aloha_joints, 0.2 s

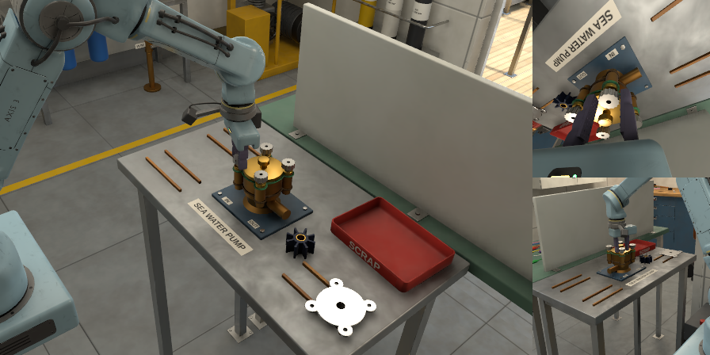R joints 21 27 12 97 -25 67 -5, 554 -109 118, -1 0 -100, 35 94 0, 34. Torso joints 477. Base. Camera 31 -811 717, 52 61 -60, 78 -63 4
[0.373, 0.468, 0.215, 1.689, -0.432, 1.177, -0.084, 0.47, 0.477, 0.000, 0.000, 0.000]

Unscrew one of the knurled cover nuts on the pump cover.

[0.312, 0.479, 0.126, 1.663, -0.397, 1.185, 0.348, 0.47, 0.478, 0.000, 0.000, 0.000]
